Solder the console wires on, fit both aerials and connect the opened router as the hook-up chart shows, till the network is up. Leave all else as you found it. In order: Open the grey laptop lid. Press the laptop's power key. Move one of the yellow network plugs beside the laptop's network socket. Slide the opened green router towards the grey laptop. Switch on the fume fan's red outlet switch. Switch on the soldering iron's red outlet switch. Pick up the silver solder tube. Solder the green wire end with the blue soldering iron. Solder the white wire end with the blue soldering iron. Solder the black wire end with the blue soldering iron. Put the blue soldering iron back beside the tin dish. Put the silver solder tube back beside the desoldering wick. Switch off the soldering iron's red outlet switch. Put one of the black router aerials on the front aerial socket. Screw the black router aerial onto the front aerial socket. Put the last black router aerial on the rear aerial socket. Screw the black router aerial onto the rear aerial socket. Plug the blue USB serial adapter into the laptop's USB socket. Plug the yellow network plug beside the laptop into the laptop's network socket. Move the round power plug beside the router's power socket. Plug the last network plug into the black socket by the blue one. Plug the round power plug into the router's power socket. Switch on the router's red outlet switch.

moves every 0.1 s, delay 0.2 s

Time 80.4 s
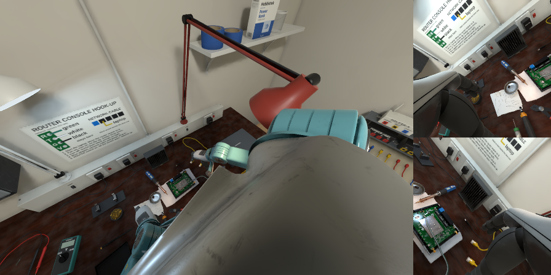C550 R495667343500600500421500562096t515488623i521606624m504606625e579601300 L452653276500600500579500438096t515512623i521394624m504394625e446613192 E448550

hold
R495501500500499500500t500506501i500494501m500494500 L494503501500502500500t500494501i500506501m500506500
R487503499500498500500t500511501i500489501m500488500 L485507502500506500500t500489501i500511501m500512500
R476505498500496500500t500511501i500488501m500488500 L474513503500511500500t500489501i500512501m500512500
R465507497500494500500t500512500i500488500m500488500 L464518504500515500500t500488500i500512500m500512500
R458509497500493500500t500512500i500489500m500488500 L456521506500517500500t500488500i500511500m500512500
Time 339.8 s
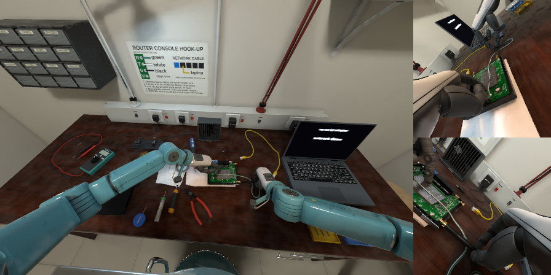C546 R557640318501600509504491600000t516538624i519554625m507544572e618575257 L501641330514599504406515470000t533422595i528390621m505460564e417591277 E503547

R499503507455500502500m500500497
R500503507458500502500m500500497 Li499503502
R500503506461500502500
R499502503472500502500i503481491m500500497 Li499502501
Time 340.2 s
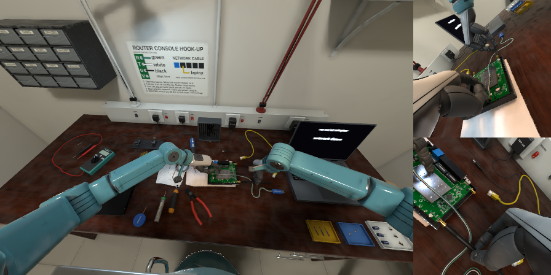C546 R557640319499586450504550586000t516538624i517553625m507544569e606573273 L501641331514599504406515470000t533422595i529390622m505460564e417591277 E503547

R499500501487500501500
R500500500t503522491m500500497 Li499503501
hold
Li500502500
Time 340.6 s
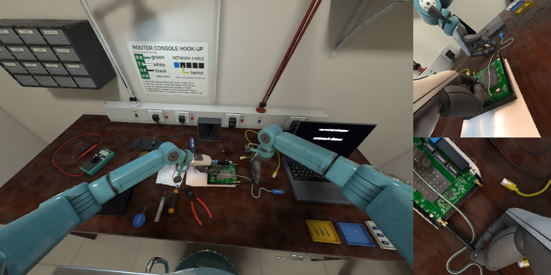C547 R556640319498565424502576565000t516538624i517554625m507544565e596573280 L501641330514599504406515470000t533422595i529391622m505460564e417590277 E503547

Rm500501498 Li500501500
hold
Rt502518492i502483492m500501499 Li500501500
Rt501508497i501493497m500500501
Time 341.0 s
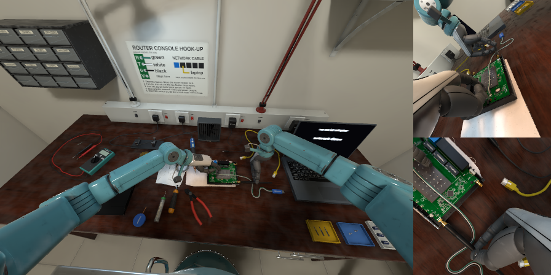C546 R556640319498566425503575566000t516539624i517554625m507545563e596573280 L501641331514599504406515470000t533422595i529391622m505460564e417591277 E503547

R500499499501500500500t499500500i499500500m500499501
R499498498512500500500t499499500i497501500
R500498496526500499500t499498500i499501500
R501498494536500498500t500498500i499501499
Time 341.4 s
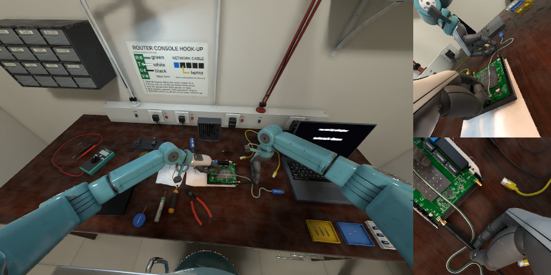C546 R556640319498568426503574568000t516538624i518556625m507545563e599573278 L501641331514599504406515470000t533422595i529390621m505460564e417591277 E503547

R501498492541500498500t500497500i499502499
R500498492543500499500i499503500
R499499492542499500500i500502500
R499500493540499499500e514513462
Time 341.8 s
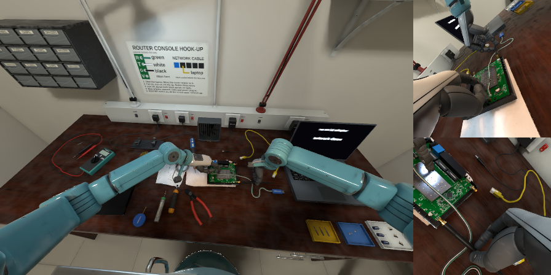C546 R557640318501596471504529596001t516535624i517557625m507544563e615574262 L501641331514599504406515470000t533422595i529390621m505460564e417591277 E503547

R499501494538500499500m500500502
R499502494537500499500i499501500m500500504
R499502494530499499500m500499505
R499502496517499499500m500499503
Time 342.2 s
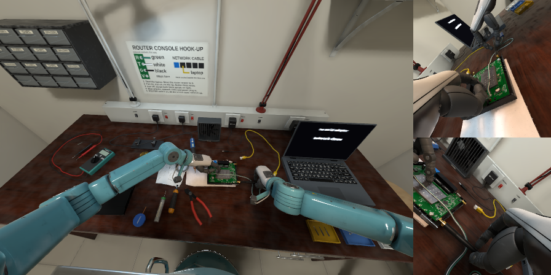C546 R556639317502596527504473596003t516533624i517559625m507544564e618581246 L501641331514599504406515470000t533422595i529390621m505460564e417591277 E503547

Rt499499500m500499503
Ri499501500m499500504 Li500501501
Rm499500505
Rm500501503
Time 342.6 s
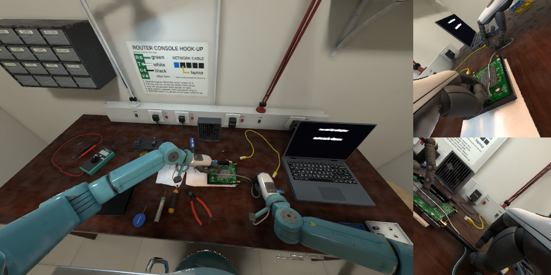C546 R556639317502588547502453588003t516533624i516560625m507543569e617584243 L501641331514599504406515470000t533422595i529390621m505460564e417591277 E503547

Rm500500502
Rm500501502
hold
hold
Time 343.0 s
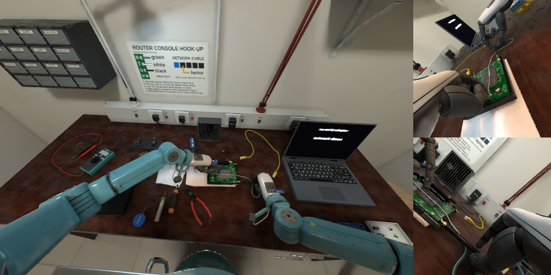C546 R556639317502588547503453588004t515533624i516561625m506543573e617584243 L501641331514599504406515470000t533422595i529390622m505460564e417590277 E503547

hold
hold
Ri500500501
hold
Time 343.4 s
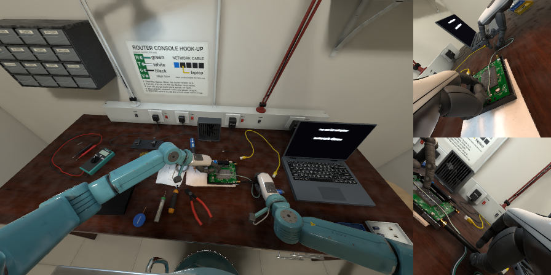C546 R556639317502588547503453588004t515533624i516561625m506544574e617584243 L501641331514599504406515470000t533422595i529390622m505460564e417591277 E503547

Rt500503500i500498500
Rt500504500i501494500
R499500500
Rt500504500i501495500
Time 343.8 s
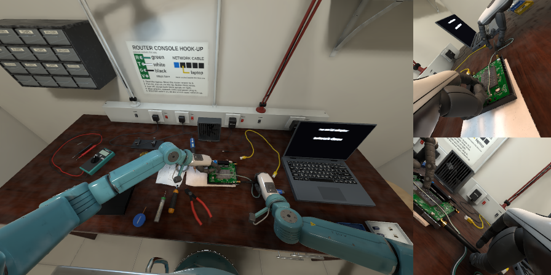C546 R556639317502588547503453588003t515534624i516560626m506544574e617584243 L501641331514599504406515470000t533422595i529390622m505460564e417591277 E503547

Rt500500501i501494499
Rt501505499i501493498m500500499
R500500501495501501500t501514495i502486494m500500497
R501500504482501501500t503523490i504479490e503489517
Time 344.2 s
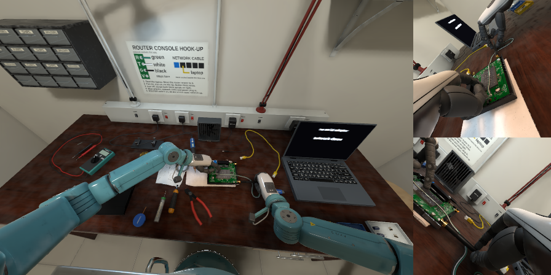C546 R556639317502588547503453588000t515535625i517555626m506544574e617584243 L501641331514599504406515470000t533422595i529390622m505460564e417590277 E503547

R501499507470500501500t503523490i504479490m500500497e504481529
R501499507464500501500t503523490i504478490m500500497e500479535
R500500507462500501500m500500497e493484535
R500501508459500501500m500500497e485492535 Li499502500
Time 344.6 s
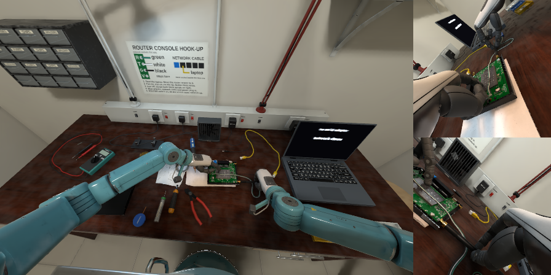C546 R556639318501598520504480598000t515538624i516554625m506544571e618578253 L501641331514599504406515470000t533422595i529390622m505460564e417590277 E503547

R500503508456500502500t502521491i504477489m500500497
R500503507456500503500
R500503506459500502500m500500497
R499503505462500502500
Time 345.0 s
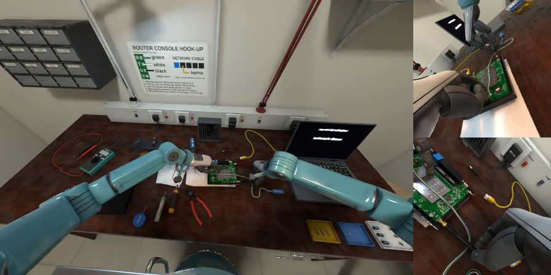C546 R556640319500592461504539592000t515539624i517554625m506544567e609575269 L501641331514599504406515470000t533422595i528390621m505460564e417591277 E503547

R499501503475500501500 Li500503501
R500500501490500501500m500501497
Li500503501
Li500503501
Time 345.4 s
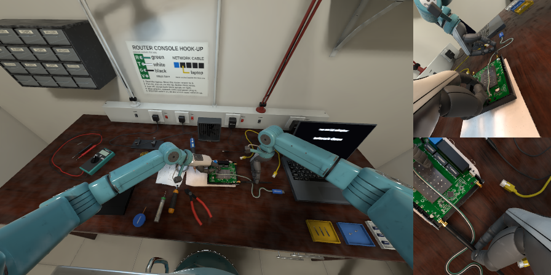C547 R556640319498566425502575566000t515539624i516554625m506544565e596574279 L501641330514599504406515470000t533422595i529390621m505460564e417591277 E503547

Li500504502
Li500503502
R500500500t501511496i502488495
R500499499t500499500i500499500
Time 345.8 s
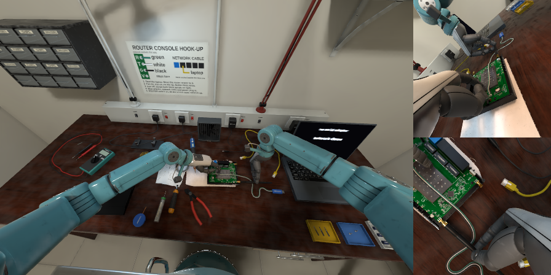C546 R556640319498566425502575566000t515539624i516554625m506545563e596574279 L501641331514599504406515470000t533422595i529390621m505460564e417591277 E503547

R500499498508500499500i500501500
R501498497522500498500t500498500i500501500 Li499502501
R501498495533500499500t500498500i500501499
R501498493540500499500t500497500i500502500 Li499502500
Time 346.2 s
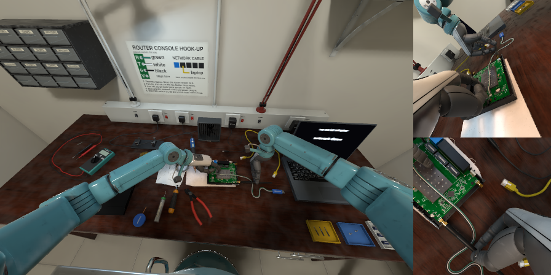C547 R556640319498572431503569572000t515537624i516556626m506545563e602574275 L501641331514599504406515470000t533422595i529391622m505460564e417590277 E503547

R500499492543500499500t500496500i500504500 Li500501500
R498499492542500499500 Li500501500
R498499492540499499500t500499500i499502500
R499500493538499499500i499502500m500500502e509515462
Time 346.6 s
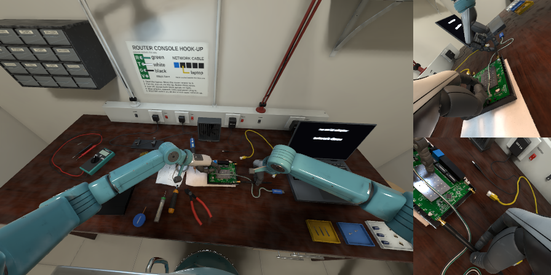C546 R557640318500598482504518598003t515533624i516558626m506545563e616577258 L501641331514599504406515470000t533422595i528390621m505460564e417591277 E503547

R500502493537500499500m500499507e502517465
R499503494534500499500m500499505e497518470
R499502496521499499500m500499507
R499502498508500500500m500501504 Li501502500
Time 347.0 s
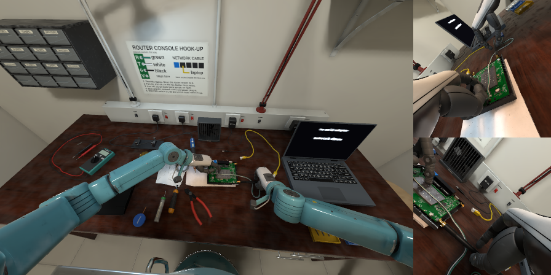C546 R556639317502593535504464593004t515533624i515561626m506544566e617583243 L501641331514599504406515470000t533422595i528390621m505460564e417590277 E503547

R500501501
Rm500500502
R501501500500500499500m500500502 Li500503501
hold
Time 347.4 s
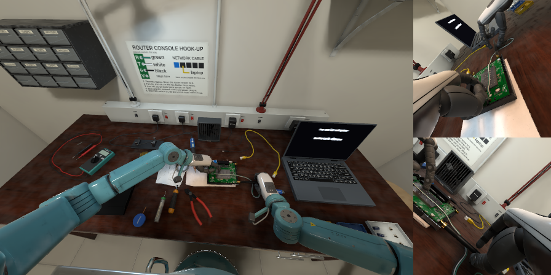C546 R556639317502588547503453588005t515533624i515561626m506545571e617584242 L501641331514599504406515470000t533422595i529391621m505460564e417591277 E503547

Rm500500501 Li500503502
Rm500499501
hold
R500500501 Li500501501
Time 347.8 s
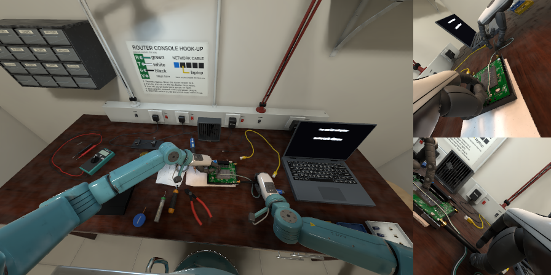C546 R556639317502588547503453588005t515533624i515561626m506544573e617585242 L501641331514599504406515469000t533422595i529391621m505460564e417590277 E503547

hold
hold
Li499500500
Rt500502501i501495500 Li499502500
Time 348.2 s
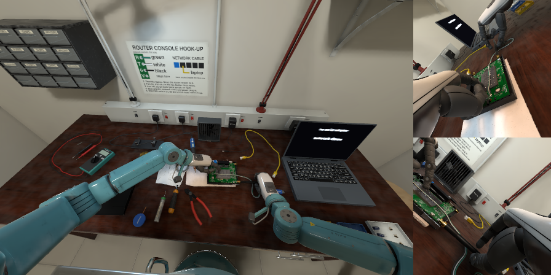C546 R556639317502588547503453588004t515533624i515561626m506544574e617585242 L501641331514599504406515469000t533422595i529390622m505460564e417590277 E503547

Rt500503501i501494500 Li500501500
R499501499t500504500i501494500
Rt500506500i500494500
Rt500502499
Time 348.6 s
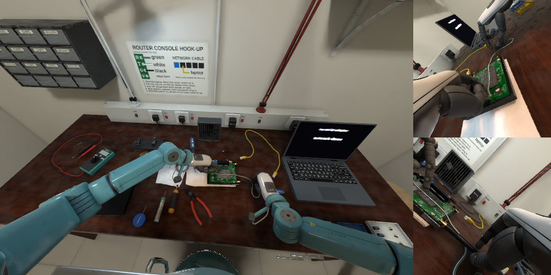C546 R556639317502588547503453588001t515534625i516557626m506544574e617585242 L501641331514599504406515470000t533422595i529390621m505460564e417590277 E503547

R500500500t502510497i502489496m500500499
R501500501496500500500t503519493i504481491m500500497
R501500504482500501500t503524490i504478488
R501499507469500501500m500500497
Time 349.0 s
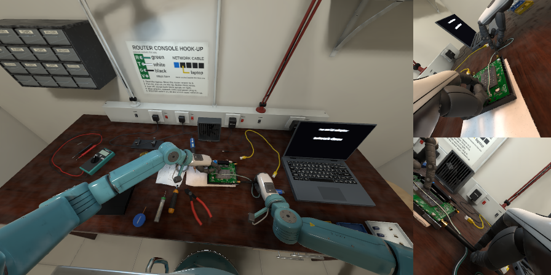C546 R556639317502588547503453588000t515536625i516554626m506544573e617584242 L501641331514599504406515470000t533422595i529390621m505460564e417591277 E503547

R500499507463500501500t502524490i503477489m500500497
R500499507462500502500m500500497 Li500502500
R500500508460500502500m500500497
R501502509457500501500
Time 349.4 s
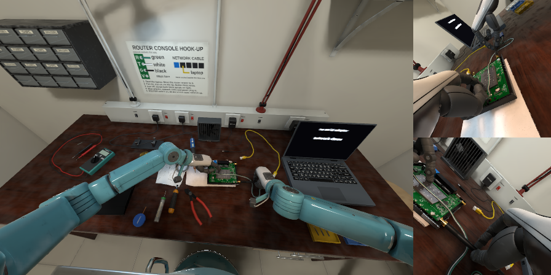C546 R556640318501600506504494600000t515538624i517554625m506544569e616578255 L501641331514599504406515470000t533422595i529390621m505460564e417591277 E503547

R501502508456500501500m500500497 Li500502501
R500502507458501502500 Li500503501
R499502505462501502500
R499501503475500502500m500500497
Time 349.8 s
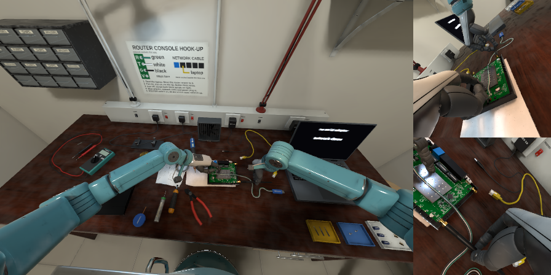C546 R556640319499585447504553585000t515538624i516554625m507544566e604575273 L501641330514599504406515470000t533422595i529390621m505460564e417591277 E503547

R499500501490500501500 Li499503502
Li499502502
Rm500501499 Li499503502
Li499502501
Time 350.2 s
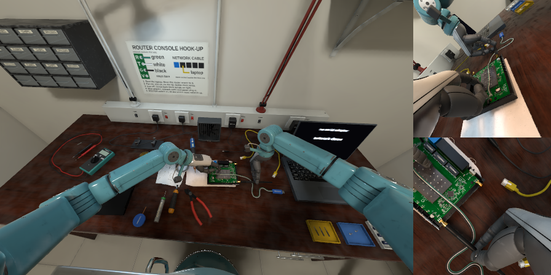C547 R556639318497565424503576565000t515538624i516554625m507544563e596575279 L501641330514599504406515470000t533422595i529391621m505460564e417590277 E503547

Li500501500
hold
Rt502517493i503482492
Rt501506498i501494498
